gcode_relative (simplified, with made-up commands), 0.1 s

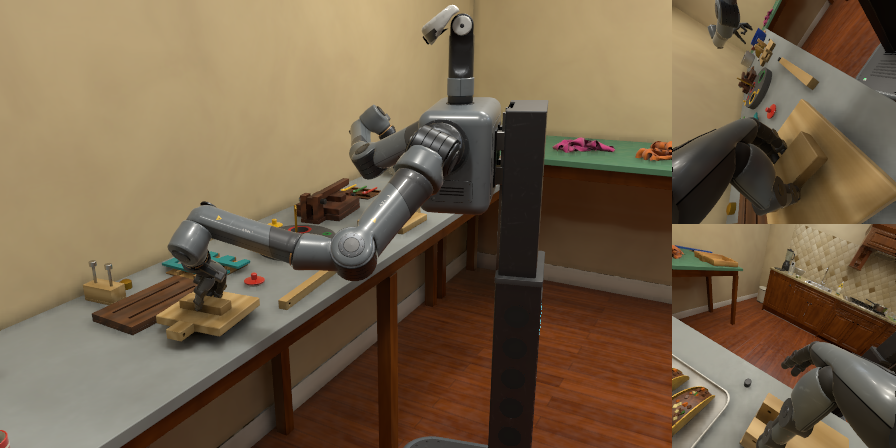R 307 -603 179, -5 -28 -96, -98 18 0, 92, tips 17 -8 124, 29 101 125, 6 101 124, -13 40 66. L 590 374 67, 34 -3 -94, 10 100 0, 38, tips 16 -19 123, 26 -74 125, 6 -74 125, -14 -43 57. Base. Camera -168 1599 712, 31 -90 -31, -95 -31 -4

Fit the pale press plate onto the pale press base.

T1 G91 G1 X0.0 Y0.0 Z0.0 A0.0 B0.0 C0.0 S92.3
T2 G91 G1 X0.4 Y-10.8 Z7.7 A1.4 B1.0 C0.0 S23.6
